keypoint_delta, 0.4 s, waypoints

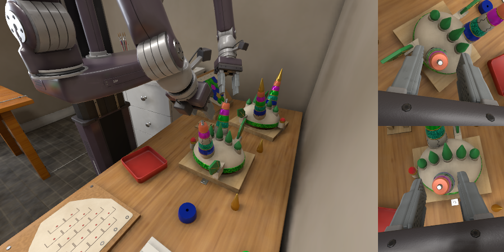R 32 218 440, 36 75 56, 84 0 -54, 42. L 142 226 621, -1 77 -63, -96 -17 -20, 45. Base. Camera 1251, -1 51 86, 100 3 0

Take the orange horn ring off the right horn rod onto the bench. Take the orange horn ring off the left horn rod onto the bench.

R498555518515495502508499492 L493545491499499499498500498 B500500500
